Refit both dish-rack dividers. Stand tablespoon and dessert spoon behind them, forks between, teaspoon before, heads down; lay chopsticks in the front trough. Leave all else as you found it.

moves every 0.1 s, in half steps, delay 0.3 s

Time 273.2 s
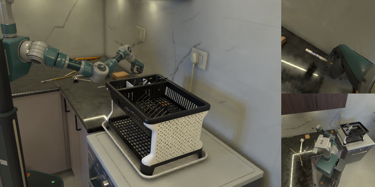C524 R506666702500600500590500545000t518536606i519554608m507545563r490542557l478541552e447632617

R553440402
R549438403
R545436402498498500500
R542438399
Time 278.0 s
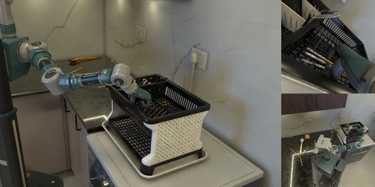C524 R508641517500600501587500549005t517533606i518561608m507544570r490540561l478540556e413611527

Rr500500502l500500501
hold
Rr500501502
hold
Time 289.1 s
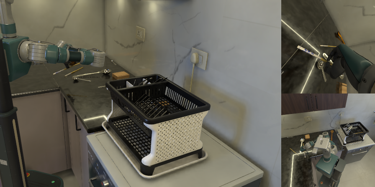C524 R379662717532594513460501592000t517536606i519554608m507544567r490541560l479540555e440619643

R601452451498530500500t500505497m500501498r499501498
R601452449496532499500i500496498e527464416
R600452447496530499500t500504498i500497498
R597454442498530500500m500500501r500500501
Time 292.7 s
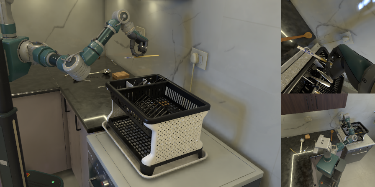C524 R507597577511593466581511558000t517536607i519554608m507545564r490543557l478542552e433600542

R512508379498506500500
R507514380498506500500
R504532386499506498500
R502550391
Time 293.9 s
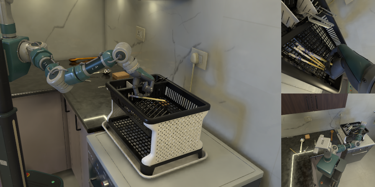C524 R512624511507593465586512549000t517536606i519554608m507545563r490543557l478542552e418610530

R492542500
R494530500i500498499m500500501
R497514503t500501500i500499500m500500499
Rt500499500i500501500r500500499l500500499
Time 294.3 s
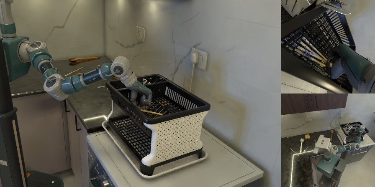C524 R510638510507593465586512549000t517535606i519554608m506544567r490542559l479540554e414619529

R498496501t500498500i500502500
Rt500497500i500503500
R497496503t500495501i499505500m500500501r500500501l501500500
hold
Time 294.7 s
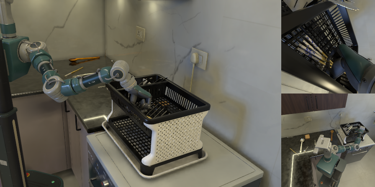C524 R510641510507593465586512549000t517535606i519554608m507544566r490541559l478540554e413622529

Rt500497500
Rt500499499
hold
hold
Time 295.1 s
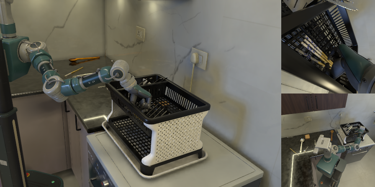C524 R510640510507593465586512549006t517531607i518559608m507544567r490541560l479540554e413622529

R497498505
hold
R497498505
Rt501500500
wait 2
R501474504
R505450505
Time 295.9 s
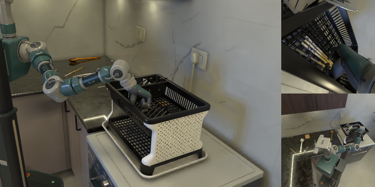C524 R510640510507593465586512549006t517531606i518559608m507544567r490541560l479540554e413622529

R506436508t500501501i500501500m500500502r500500501l500500502
R506432510t500498500i500505499m500500504r500500502l500500503
R504426516t500499500m500500502l500500503
R498422526500496500500m500500504r500500502l500500503
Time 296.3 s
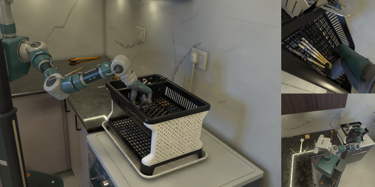C524 R511634510507593465586512549006t518531606i518559608m507544567r490541560l479540554e414619529

R479424550499488498500m500500504r500500502
R462428577499482498500
R448438594500478500500r500500502l500500501
R443448605502474500500
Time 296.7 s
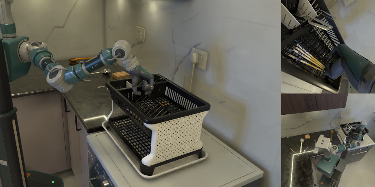C524 R511618514508593465585512551009t518530606i518564607m507544572r490541562l478540557e418609530

R441464611502472500500r500500502l500499501
R439474613502472499500r500499501
R439478615502472499500r500499501
R439478615502472500500
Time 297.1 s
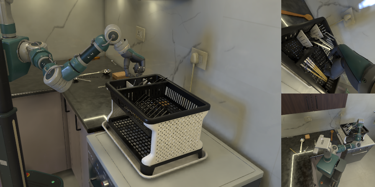C524 R500606534515593467575511565009t518530606i518564607m507544574r490541564l478540559e415609528

R438478616502472500500
R438480616502472500500e509492504
R439482615502472500500e511484505
R439486615502472500500e517486508
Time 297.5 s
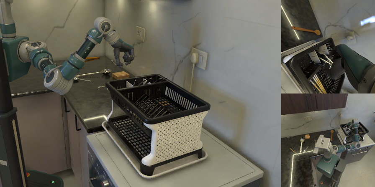C524 R487601558522593471561510579010t518530606i518564607m507544574r490540566l478539559e415612528

R438490616504470501500e511474505
R438492616504470501500
R436496616502472500500
R438500618502472500500
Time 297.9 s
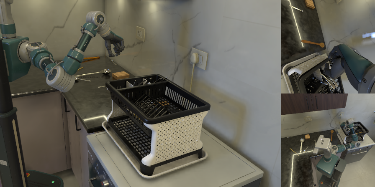C524 R475597582528593477543509590010t518530606i518564607m507544574r490540566l478539559e417610529

R440506617502472500500
R440510615504470501500
R439512615504470501500
R439516613502472500500e553486559
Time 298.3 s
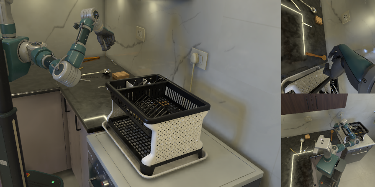C524 R461597606533593484524508597010t518530606i518564607m507544574r490540566l478539559e424605534

R439520613502472500500e555488561
R439522611502472500500e551488566
R440526609502472500500e548488572
R442530609502472500500
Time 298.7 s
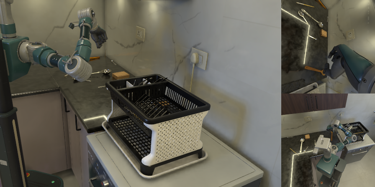C524 R449600630535593492503507600010t518530606i518564607m507544574r490540566l478539559e435602544

R442534607502472500500
R443538605504474501500
R443542605504474501500
R443542603502474500500
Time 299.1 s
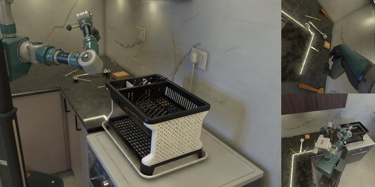C524 R436606654535594500482506598010t518530606i518564607m507544574r490540566l478539559e446599561

R444546601502474500500
R444548601504474501500
R446552600504474501500
R447554598502474500500
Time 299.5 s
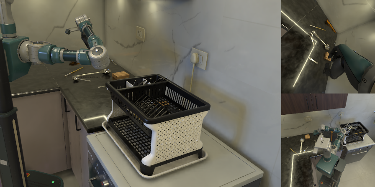C524 R424615677534594508463505593010t518530606i518564607m507544574r490540566l478539559e453599583

R447556596502476500500e497520586
R450560595502476500500
R452560595504476501500
R452564595504476501500
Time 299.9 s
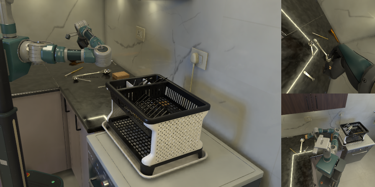C524 R412627699531594515446504584010t518530606i518564607m507544574r490540566l478539559e454603605

R452566593502476500500
R453568591502476500500
R453570589504478501500
R455572590504478499500
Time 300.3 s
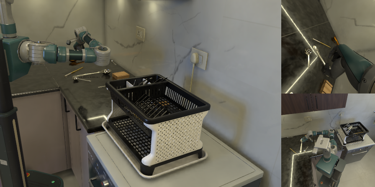C524 R401641720526594521432503573010t518530606i518564607m507544574r490540566l478539559e451609624

R457574590502478499500
R457576588502478500500
R457576588502478500500
R458578586504478501500
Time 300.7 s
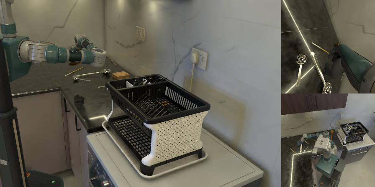C524 R390657740522594526420502560010t518530606i518564607m507544574r490540566l478539559e442617642

R460578585504480501500
R464576580502480500500
R470562565502484500500
R478546546502488499500
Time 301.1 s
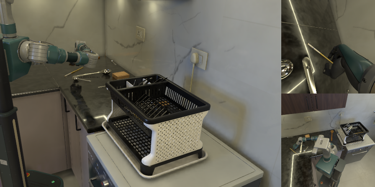C524 R380674758516594529411501546010t518530606i518564607m507544574r490540566l478539559e427626658

R492522523
hold
hold
hold
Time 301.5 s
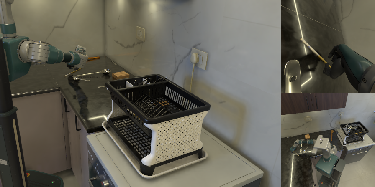C524 R373686771513594531407501536010t518530606i518564607m507544574r490540566l478539559e407630670

hold
hold
hold
hold
R498498493
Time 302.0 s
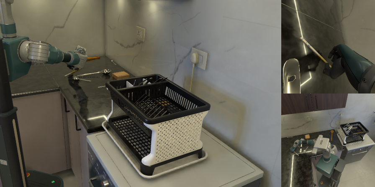C524 R374686771513594532407501536010t518530606i518564607m507544574r490540566l478539559e406631670

hold
hold
hold
R497500497
R495502495
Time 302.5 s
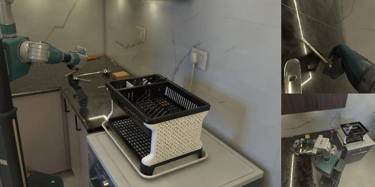C524 R374686771513594532407501536010t518530606i518564607m507544574r490540566l478539559e407631670

R494506492500500502500
R494508492
R494508492
R495508495
R497510495e498498500
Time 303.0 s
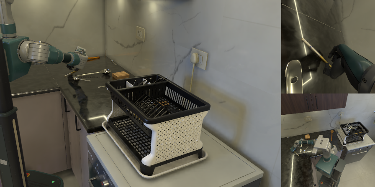C524 R373687770512594531407500536010t518530606i518564607m507544574r490540566l478539559e407631670

R497510497
R499508498
R497510497
R497510497
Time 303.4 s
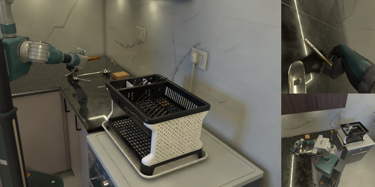C524 R372690769512594532407500536010t518530606i518564607m507544574r490540566l478539559e407632669

R497510497
R497498497
Ri499500501
hold
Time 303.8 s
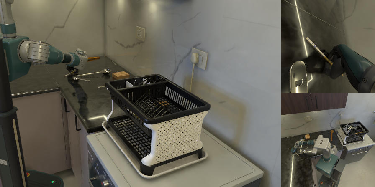C524 R372691769512594532407500536009t518530606i518564607m507544574r490540566l478539559e407633669

hold
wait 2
R499498498502502500500t500501500i500499500
R499498498502502499500t500505500i501495500
hold
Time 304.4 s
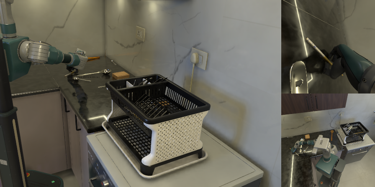C524 R372691769512594532407500536009t518530606i518564608m507544574r490540566l478539559e407633669

Ri501495500
R499500498i500495500
Rt500501500i500495500
Rt500502500i501495500
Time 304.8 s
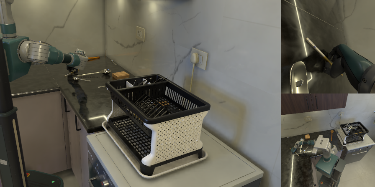C524 R372691769513594532407500537003t518534606i518560608m507544574r490540566l478539559e407633669

Rt500503500i501495500
Rt500499500i500499500
Rt500501498i500498498m500500499r500500499l501500499
Rt500503497i500497497m500500497r500500497l501500497
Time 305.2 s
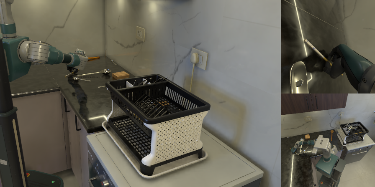C524 R372691769513594532407500537000t518536607i519555608m507544574r490540566l478539559e407633669

hold
Rt501505499i501496499m500500497r500500497
R496496499t501504499m500500497r500500497l501501498
R497484497t500502500i500498500m500500497l500501498
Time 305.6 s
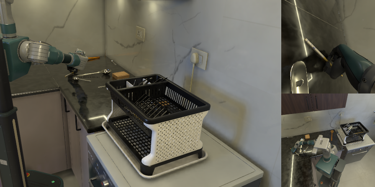C524 R373691769513594532407500537000t518536605i519554607m507544572r490540564l479539557e407633669

R497466497m500500497r500501498
R499438496
R503418488500502500500t500503499i500497499r499501499
R515410463500508500500
